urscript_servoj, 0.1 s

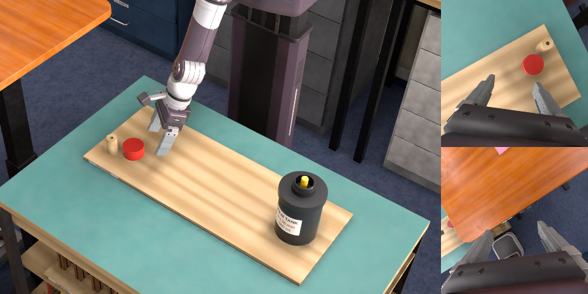R joints 70 -1 29 120 45 29 93, 239 -463 1184, 38 -6 -92, -37 -92 -9, 94. L joints -11 42 62 54 66 10 87, 499 66 915, 27 -21 -94, -64 -77 -1, 80. Torso joints 895. Base. Camera 1538 908 2212, -60 -38 -70, -57 82 5
servoj([1.2292, -0.0206, 0.5077, 2.0903, 0.7894, 0.4978, 1.6232]) # right
rq_move(0) # right
servoj([-0.1939, 0.7351, 1.0846, 0.9374, 1.1551, 0.1755, 1.5160]) # left
rq_move(37) # left
set_torso([0.895])
set_base([0.000, 0.000, 0.0000])

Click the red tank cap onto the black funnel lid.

servoj([1.2301, -0.0204, 0.5081, 2.0900, 0.7900, 0.4988, 1.6219]) # right
servoj([-0.2673, 0.8055, 1.1427, 0.7703, 1.2149, 0.2007, 1.4568]) # left
set_base([0.000, 0.000, 0.0001])
